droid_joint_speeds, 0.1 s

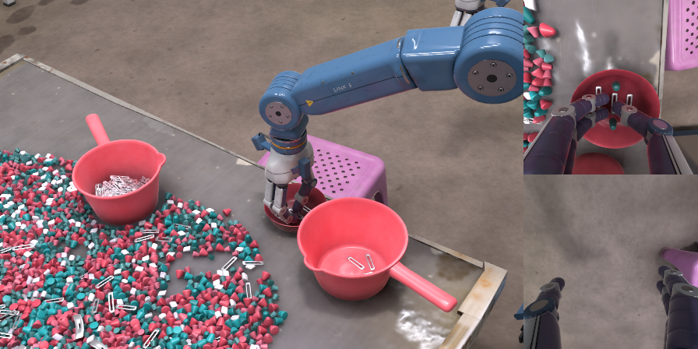R joints 115 0 62 0 -53 -90, 658 -225 23, 0 0 -100, 0 100 0, 126, tips 0 -75 146, 12 74 147, -12 74 147. L joints 107 22 43 -7 -62 63, 659 438 20, 0 1 -100, -16 -99 -1, 3, tips 0 10 145, 12 -10 146, -12 -10 146. Torso joints 209. Camera 89 1127 891, 51 -55 -66, -78 -62 -8

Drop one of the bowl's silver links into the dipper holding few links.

[0.00, 0.00, -0.01, 0.00, -0.01, 0.00, 0.00, 0.000, 0.000, 0.000, 0.000, 0.000, 0.000, 0.000, 0.000, 0.000, 0.00, 0.00, -0.01, 0.00, -0.01, 0.00, 1.00, 0.000, 0.000, 0.000, 0.000, 0.000, 0.000, 0.000, 0.000, 0.000, -0.002]
